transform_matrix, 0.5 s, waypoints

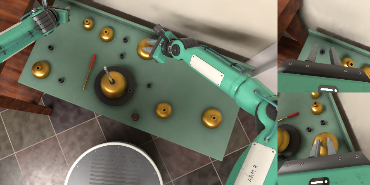R 704 -110 87, 25 59 -77, 92 -40 0, 20. L 837 257 68, 64 -4 -77, -6 -100 0, 36. Base. Camera 368 -99 1081, 14 1 -99, 9 -100 1
right matrix: 0.307 0.917 0.254 0.704 0.705 -0.399 0.587 -0.110 0.639 -0.001 -0.769 0.087; gripper: 0.020
left matrix: 0.764 -0.062 0.642 0.837 -0.049 -0.998 -0.038 0.257 0.643 -0.002 -0.766 0.068; gripper: 0.036
base: 0.000 0.000 0.000

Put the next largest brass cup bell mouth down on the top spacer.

right matrix: 0.113 0.990 0.087 0.653 0.756 -0.142 0.638 -0.071 0.644 -0.007 -0.765 0.275; gripper: 0.000
left matrix: 0.764 -0.062 0.642 0.837 -0.049 -0.998 -0.038 0.257 0.643 -0.002 -0.765 0.068
